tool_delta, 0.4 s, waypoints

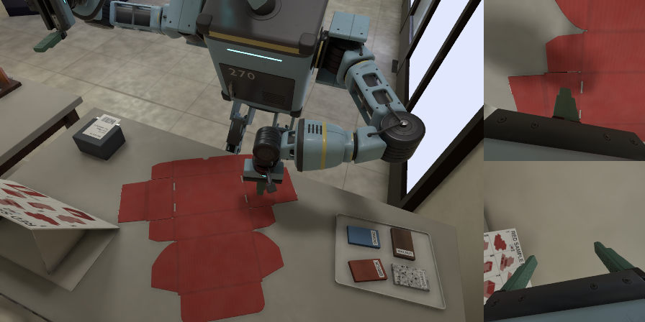R -419 257 583, -7 -2 -100, -4 -100 2, 110. L 89 726 510, 1 100 1, -100 0 8, 0. Base. Camera 778, 3 76 65, 100 -4 0

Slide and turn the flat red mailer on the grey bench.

R602442612473532485500 L500500501500500500500 B500500500
